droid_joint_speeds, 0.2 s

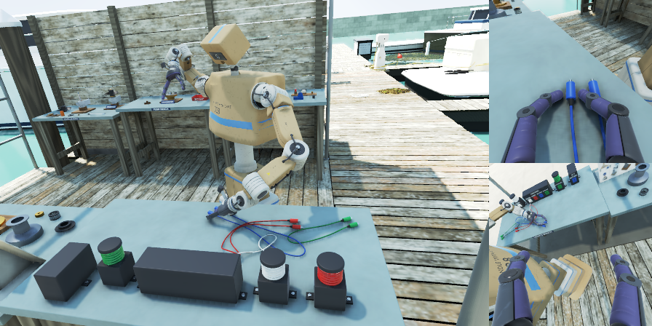R joints 56 103 15 142 -65 56 -116, 221 -281 1283, 42 54 -73, 46 -82 -34, 126, tips 0 -74 146, 0 74 147. L joints 28 51 -35 73 -66 22 102, 384 270 873, 18 -80 -57, -98 -22 0, 23, tips 0 20 146, 0 -19 147. Torso joints 567. Base. Camera 879 1206 1562, -53 -74 -41, -78 61 -8

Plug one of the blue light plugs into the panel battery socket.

[0.00, 0.00, 0.00, 0.00, 0.00, 0.00, 0.00, 0.00, 0.000, 0.000, 0.000, 0.000, 0.000, 0.000, 0.00, 0.00, 0.00, 0.00, 0.00, 0.00, 0.00, 0.88, 0.000, -0.016, 0.001, 0.000, 0.025, -0.001, 0.000, 0.000, 0.000, 0.00]
